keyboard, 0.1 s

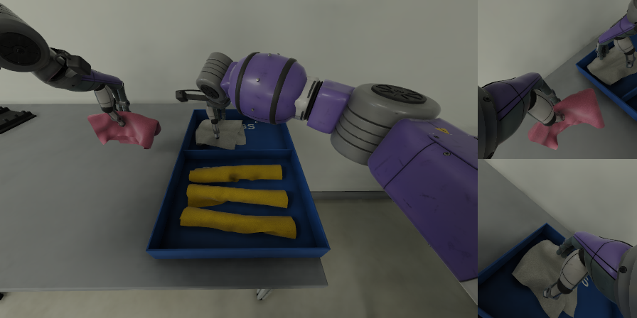R -75 328 472, 0 100 2, -14 -2 99, 78, tips 15 0 124, 21 93 125, 4 94 125, -13 93 122. L -295 243 384, 0 100 1, -6 1 -100, 2, tips 14 -32 125, 21 -49 125, 4 -49 126, -13 -48 122. Base. Head 0 46. Camera 1241, 0 72 70, 100 0 0

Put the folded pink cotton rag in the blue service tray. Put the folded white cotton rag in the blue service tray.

R> d1 r7 x5 thumb 0 5 0 index 0 -4 0 middle 0 -3 0 ring 0 -2 0 L> d1 w1 x2
